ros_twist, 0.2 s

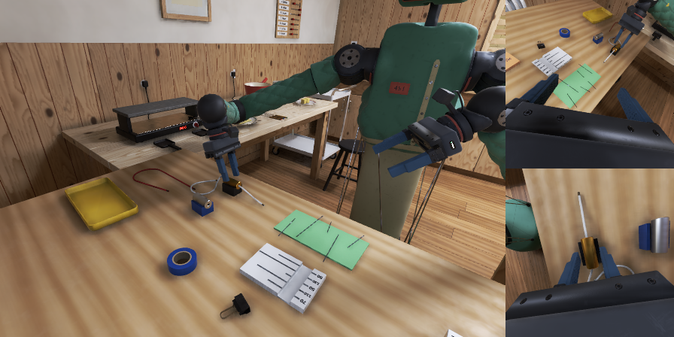R 688 -436 60, 5 34 -94, 99 -14 0, 37. L 683 -22 215, 31 -76 -57, -93 -37 0, 110. Camera 1294 -16 447, -78 -44 -44, -50 87 2

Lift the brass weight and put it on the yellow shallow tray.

right_twist: {linear: {x: 0.001, y: 0.017, z: -0.046}, angular: {x: -0.01, y: 0.00, z: -0.02}}
right_gripper: {position: 0.036}
left_twist: {linear: {x: 0.000, y: 0.000, z: 0.000}, angular: {x: 0.00, y: 0.00, z: 0.00}}
left_gripper: {position: 0.110}
